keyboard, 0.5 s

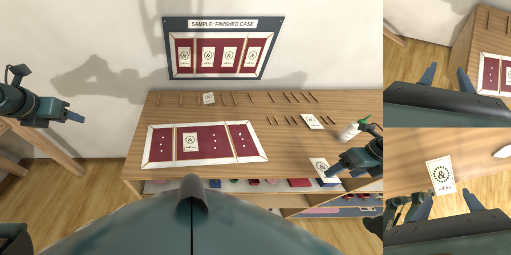R 483 439 196, 0 100 2, 100 0 0, 73. L -375 310 315, -1 86 51, 100 1 1, 50. Base. Head 0 48. Camera 485, 0 74 67, 100 0 0

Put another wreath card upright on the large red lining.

R> a4 f34 s1
